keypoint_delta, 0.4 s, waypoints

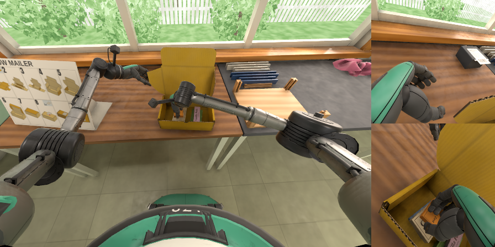R -43 455 388, 1 100 -1, -27 1 96, 22, tips 15 28 125, 21 64 125, 4 66 125, -13 66 122, -28 69 109. L -186 392 558, 77 64 -3, 2 -8 -100, 52, tips 15 -13 124, 21 -80 126, 4 -80 125, -12 -81 121, -27 -83 109. Base. Head 0 48. Camera 1296, 0 81 58, 100 0 0

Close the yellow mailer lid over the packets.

R501513501504500490501502501t500500500i501509502m499502501r500500500l500500500 L531501492495490473520482481t500501500i500500500m500500500 B500500500 E500500
